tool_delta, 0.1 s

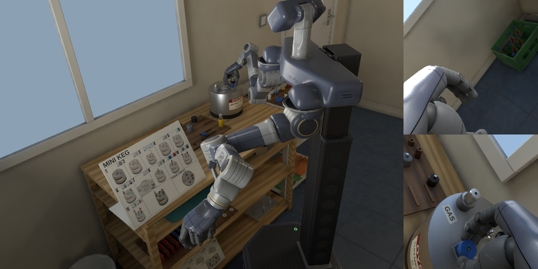R 116 775 1822, 0 100 0, -98 0 20, 20, tips 15 28 124, 24 62 125, 6 65 125, -10 40 65, -22 39 59. L -66 721 621, 0 100 0, 93 0 37, 45, tips 15 -17 124, 24 -76 126, 7 -77 125, -10 -40 66, -21 -39 60. Base. Camera 979, -4 52 85, 100 8 0

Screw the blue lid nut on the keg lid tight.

R500500500500500555484t501514496i499492498m500490497r500500497l501501497 L500500500500500500499t500500500i500500500r500500499l500500500 B500500500
